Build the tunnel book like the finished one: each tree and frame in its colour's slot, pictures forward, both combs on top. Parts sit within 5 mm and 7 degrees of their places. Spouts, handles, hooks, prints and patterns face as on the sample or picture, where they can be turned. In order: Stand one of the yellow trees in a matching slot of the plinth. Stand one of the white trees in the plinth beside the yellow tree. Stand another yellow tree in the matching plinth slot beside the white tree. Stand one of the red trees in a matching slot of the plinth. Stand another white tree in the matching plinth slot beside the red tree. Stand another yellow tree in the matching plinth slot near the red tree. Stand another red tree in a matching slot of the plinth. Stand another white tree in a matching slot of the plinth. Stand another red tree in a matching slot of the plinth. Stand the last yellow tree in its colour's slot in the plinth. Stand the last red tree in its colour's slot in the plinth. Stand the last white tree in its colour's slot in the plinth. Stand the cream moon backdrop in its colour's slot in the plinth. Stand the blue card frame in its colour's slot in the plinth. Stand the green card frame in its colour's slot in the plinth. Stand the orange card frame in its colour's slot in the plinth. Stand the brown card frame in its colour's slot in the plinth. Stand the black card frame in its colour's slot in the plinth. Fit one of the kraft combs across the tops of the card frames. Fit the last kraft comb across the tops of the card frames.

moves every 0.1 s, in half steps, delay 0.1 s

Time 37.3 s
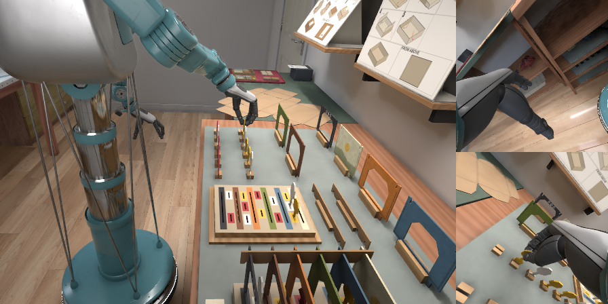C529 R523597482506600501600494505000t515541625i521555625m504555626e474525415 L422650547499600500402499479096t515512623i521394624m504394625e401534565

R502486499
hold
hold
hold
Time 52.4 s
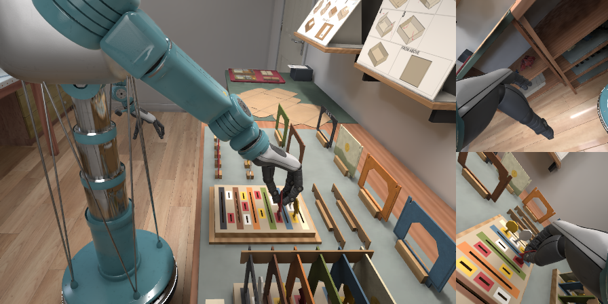C529 R538598380510599492599491512000t515540625i521555626m504554625e462505352 L422650547499600500402499479096t515512623i521394624m504394625e401534565

hold
R502506496506498501500
R501512492511498502500
R501514492514498502500
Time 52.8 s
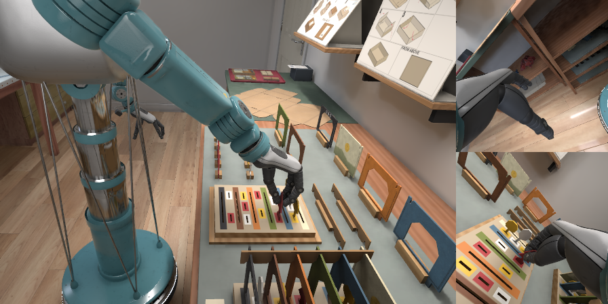C529 R538599379510599495599491513000t515540625i521555626m504554626e462505352 L422650547499600500402499479096t515512623i521394624m504394625e401534565

R500512493514498502500t500502499m500499499
Rt500501500i500499500m500499500
Rt500499500i500501500m500501500
Rt500499500i500502500m500502500
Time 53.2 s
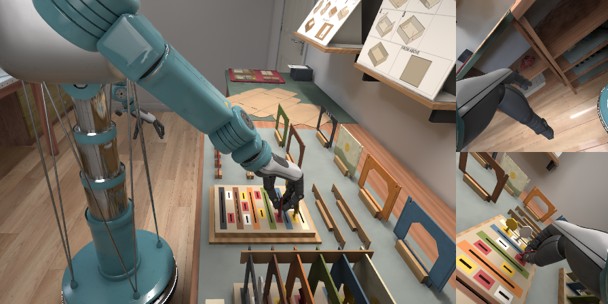C529 R538601378509600502599491513000t515540625i521556626m504554625e462505352 L422650547499600500402499479096t515512623i521394624m504394625e401534565

Rt500498500i500503500m500503500
Rt500497500i500503500m500503500
Rt500493500i500505500m500506500
hold
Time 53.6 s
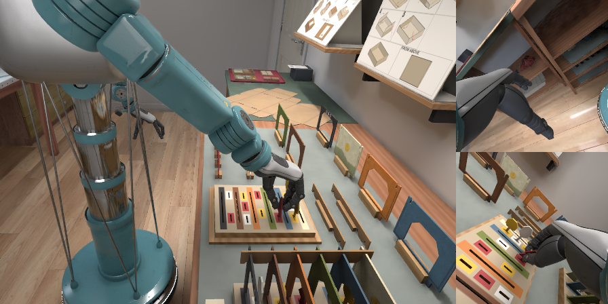C529 R538601378509600502599491513006t515537625i521559626m504558625e462505352 L422650547499600500402499479096t515512623i521394624m504394625e401534565

Ri500502500
hold
hold
R500488500
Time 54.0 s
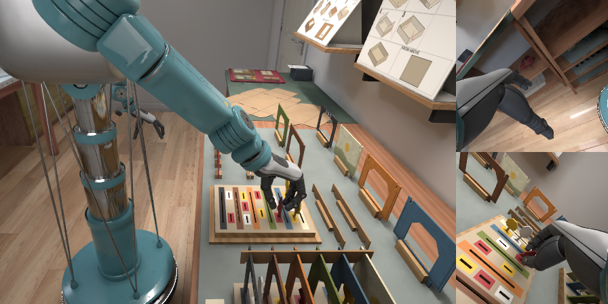C529 R538601378509600502599491513014t515532625i521561626m504562625e462505352 L422650547499600500402499479096t515512623i521394624m504394625e401534565

R501472502
R497446507
R492428520
R479444550
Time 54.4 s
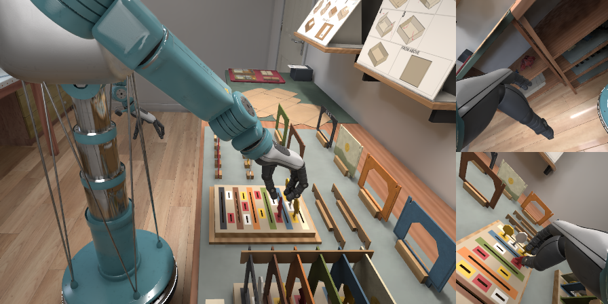C529 R538592379509600502599491513015t515532625i521561626m504562625e461501349 L422650547499600500402499479096t515512623i521394624m504394625e401534565

R466472583501502502500
R460490599e508514511
R460498602498504501500
R459500601
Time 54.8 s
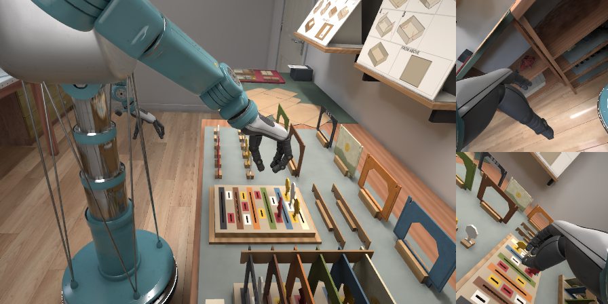C529 R530586397508600502599491512015t515532625i521561626m504562625e461499348 L422650547499600500402499479096t515512623i521394624m504394625e401534565

R457502602
R459500601501502502500
R458500603501504502500e521542547
R458500603e522542555
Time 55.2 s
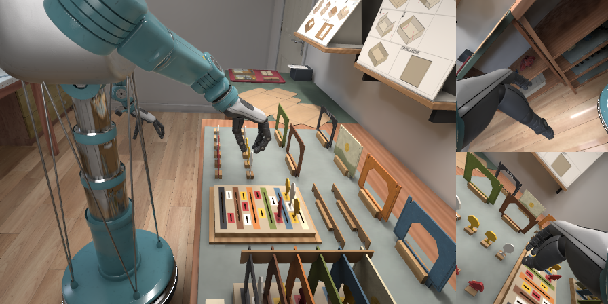C529 R521587418508600502599492509015t515532625i521561626m504562625e463507355 L422650547499600500402499479096t515512623i521394624m504394625e401534565

R460500602498502501500e520546562
R459502601e516548567
R457502602498502501500e515548573
R459500601498504501500e513544580
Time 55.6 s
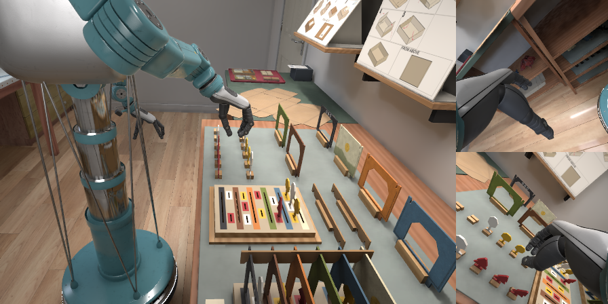C529 R512587440507600501599493508015t515532625i521561626m504562625e468517367 L422650547499600500402499479096t515512623i521394624m504394625e401534565

R460500599e508542583
R461502594501502502500e502536582
R466506583501502502500e499530577
R476512556e496520557
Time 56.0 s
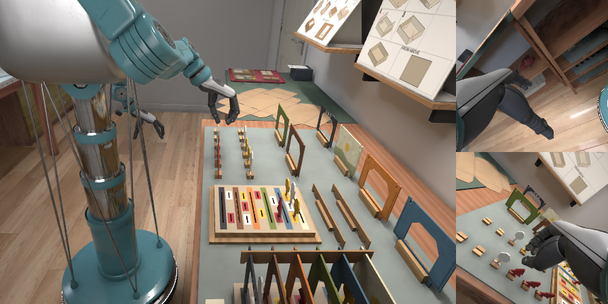C529 R504587461506600501600494506015t515532625i521561626m504562625e469525385 L422650547499600500402499479096t515512623i521394624m504394625e401534565

R486518529
R495512511500500500500
R500504503
hold
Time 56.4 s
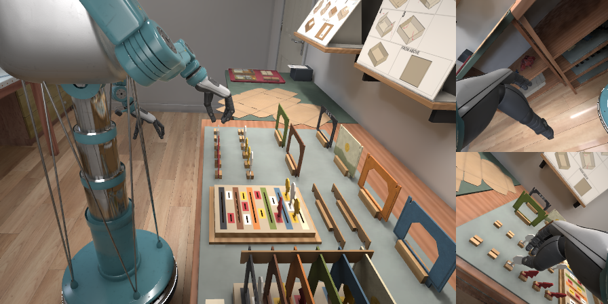C529 R501590467506600500600494505015t515532625i521561626m504562625e468529393 L422650547499600500402499479096t515512623i521394624m504394625e401534565

hold
R500508500
R501520502
R501534502
R503542500
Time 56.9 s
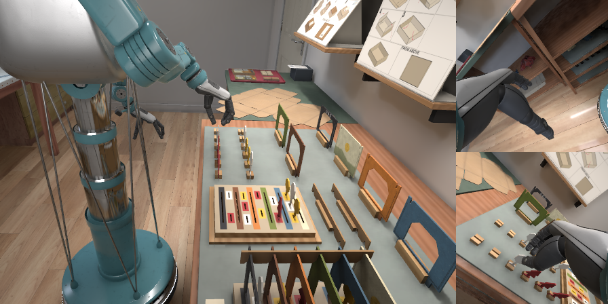C529 R501592467506600500600494505015t515532625i521561626m504562625e468529394 L422650547499600500402499479096t515512623i521394624m504394625e401534564

R502536499
R500526500
hold
R500504500
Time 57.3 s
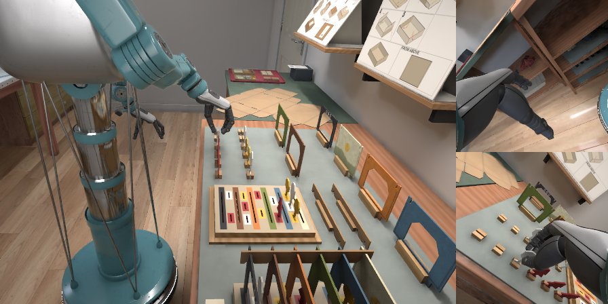C529 R502599467506600500600494505015t515532625i521561626m504562625e466531395 L422650547499600500402499479096t515512623i521394624m504394625e401534565

hold
Rt500507500i500494500m501495500
hold
Rt500507500i500494500m500495500
Rt500507500i500494500m500495500
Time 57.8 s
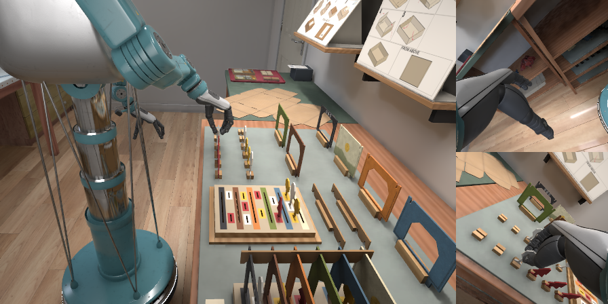C529 R502599467506600500600494505005t515537625i521557626m504558625e466531396 L422650547499600500402499479096t515512623i521394624m504394625e401534565

Ri500494500m500495500
Rt500502499i500497499m500495500
Rt501505498i500496498m500499499
hold
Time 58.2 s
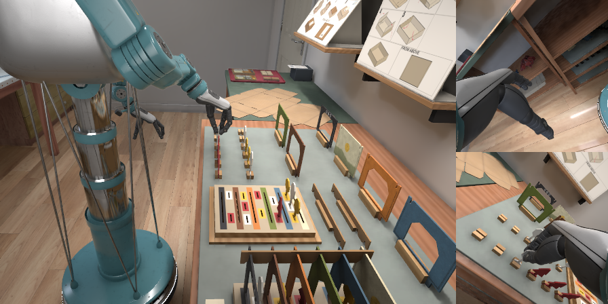C529 R502599467506600500600494505000t515538626i521553626m504554626e466531395 L422650547499600500402499479096t515512623i521394624m504394625e401534565

R500498500i500499499
R500490500
R500480500
R500468500e513490493
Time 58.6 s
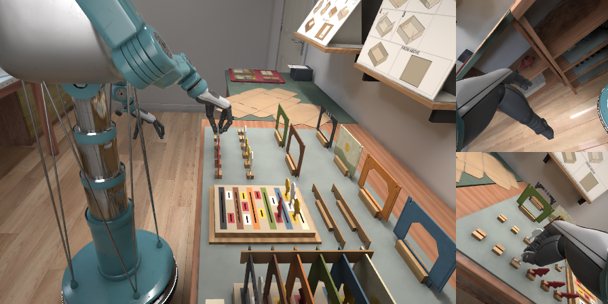C529 R502598467506600500600494505000t515538625i521551626m504554625e466531395 L422650547499600500402499479096t515512623i521394624m504394625e401534565

R500466500
R500474500
R500486500
hold
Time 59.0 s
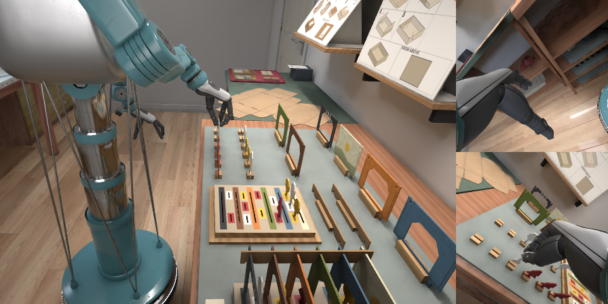C529 R502592467506600500600494505000t514538625i521551626m504555625e468529394 L422650547499600500402499479096t515512623i521394624m504394625e401534565

hold
Ri500501500
hold
R500494500
R502480499
R506460488
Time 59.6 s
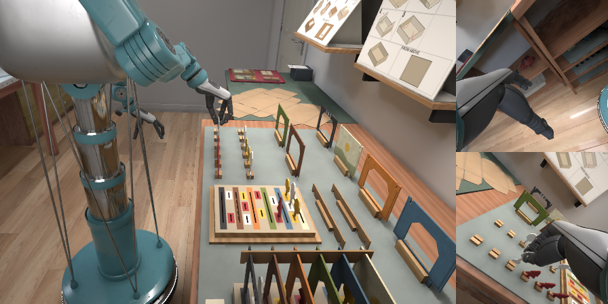C529 R502591467506600500600494505000t514538625i521551626m504555625e468529394 L422650547499600500402499479096t515512623i521394624m504394625e401534565

R511438475500502500500
R524432454497504500500e523468457
R536444430493506500500
R545464411488506501500
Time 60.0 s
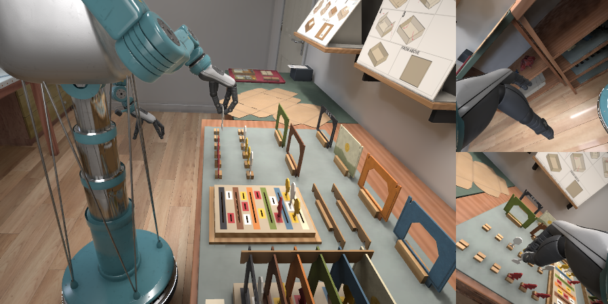C529 R505578460506600499600494503000t514538625i521551626m504555625e471525387 L422650547499600500402499479096t515512623i521394624m504394625e401534565

R549482404490506500500
R551494402491508501500e498462435
R551500402491508501500e497460441
R552500401490508500500e495462445
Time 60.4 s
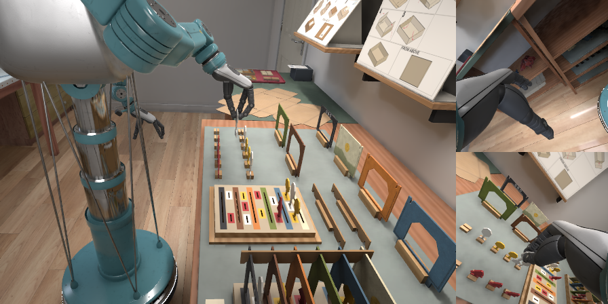C529 R516575439505599492600494498000t514538625i521551626m504555625e472517374 L422650547499600500402499479096t515512623i521394624m504394625e401534565

R550500401490506500500e490464448
R550502401493506500500e489466454
R551502402493506500500e488468459
R549512404490508500500e491476470
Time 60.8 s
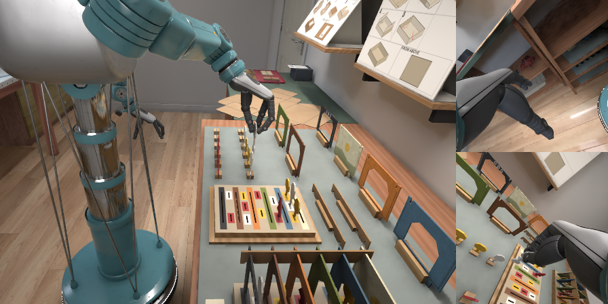C529 R527575417505599485600494494000t514538625i521551626m504555625e470509363 L422650547499600500402499479096t515512623i521394624m504394625e401534565

R549526406490508500500e493486483
R542546421493506500500e494500495
R530566442496504501500e496514508
R516568464497502500500e499522516
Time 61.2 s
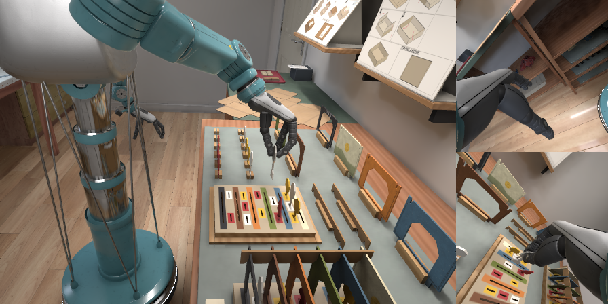C529 R536582399503598479599495489000t514538625i521551626m504555625e469506358 L422650547499600500402499479096t515512623i521394624m504394625e401534565

R507552485
R500530497
R500512500
hold
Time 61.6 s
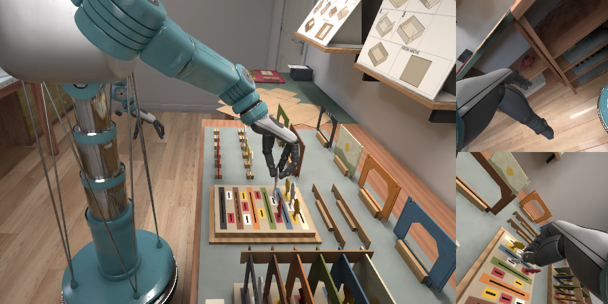C529 R538592396503598478599494489000t514538625i521551626m504555625e468510361 L422650547499600500402499479096t515512623i521394624m504394625e401534565

hold
hold
R498504501
R498508501
R501510502
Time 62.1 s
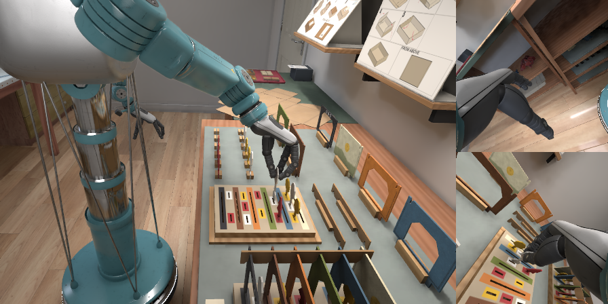C529 R538593396503598478599494489000t514538625i521551626m504555625e468510362 L422650547499600500402499479096t515512623i521394624m504394625e401534565

R501510502
R500508503
R498506501502500499500
R501504494510500500500
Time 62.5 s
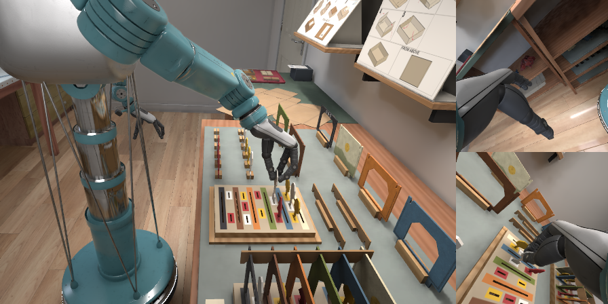C529 R538594396504598478599494489000t514538625i521551626m504555625e468511363 L422650547499600500402499479096t515512623i521394624m504394625e401534565

R501502487517500500500
R502502489513500501500
hold
R500500500
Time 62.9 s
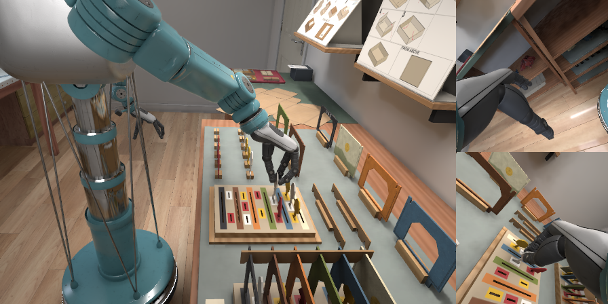C529 R538595395503599487599495489000t514538625i521551626m504555625e467510360 L422650547499600500402499479096t515512623i521394624m504394625e401534565

hold
hold
R500504497504500499500
R501510494510500500500
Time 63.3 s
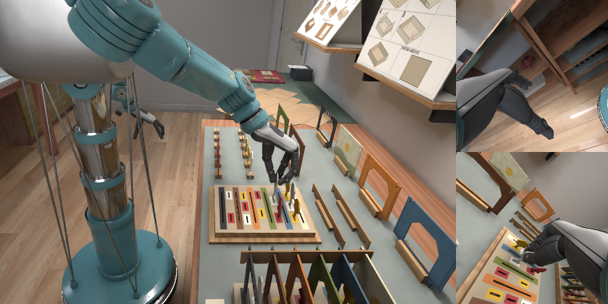C529 R538595395503599487599495489000t514538625i521551626m504555625e467510360 L422650547499600500402499479096t515512623i521394624m504394625e401534565

R499514491510498500500
R499512491510498500500t501505499
Rt500502500
R502502499t500499500m500501500
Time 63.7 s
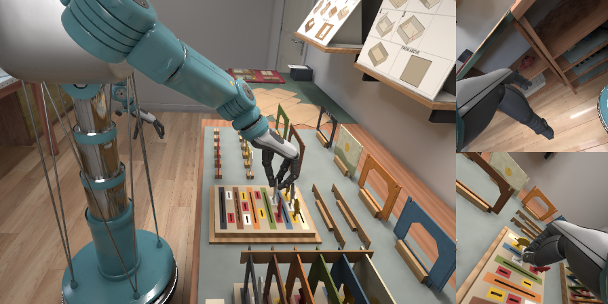C529 R538598393503600494599496489000t514538626i521551626m504555625e465510359 L422650547499600500402499479096t515512623i521394624m504394625e401534565

Rt500499500i500502501m500502500
Rt500498499i500503501m500503500
Rt501498499i500505501m500503500
Rt501495499i500512501m500506500
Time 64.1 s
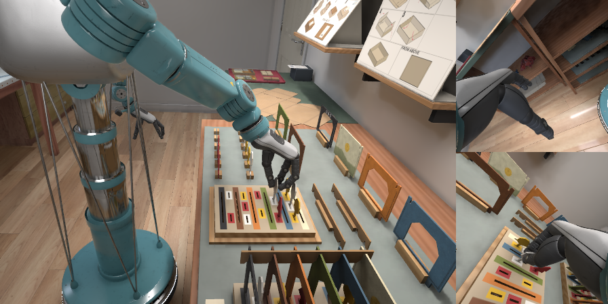C529 R538598393503600494599496489004t514535625i521552626m504557625e465510359 L422650547499600500402499479096t515512623i521394624m504394625e401534565

Ri500511499m500506500
Ri500508499m500504500
Rt500499500i500503499m500501500
R500498500m500499500
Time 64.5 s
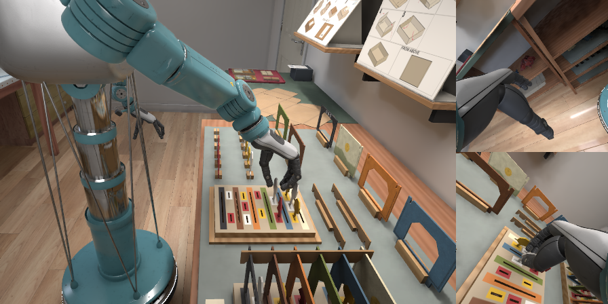C529 R538598393503600494599496489016t515531625i521562626m504563625e465510359 L422650547499600500402499479096t515512623i521394624m504394625e401534565

R498490501t500501500
R499478508
R494466529502498499500
R488460555502494499500
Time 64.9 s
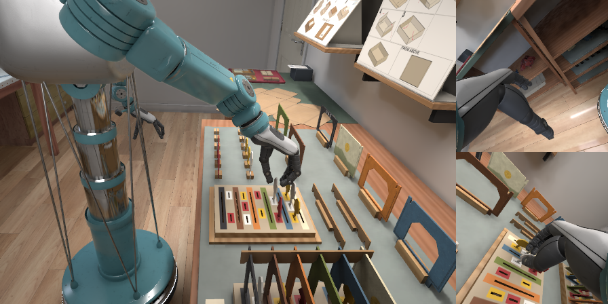C529 R538595395503600495599496489015t515532625i521562626m504562625e465509358 L422650547499600500402499479096t515512623i521394624m504394625e401534565

R483468579502492499500e513500511
R480480593502492499500
R478492599503494500500
R479498601503494500500
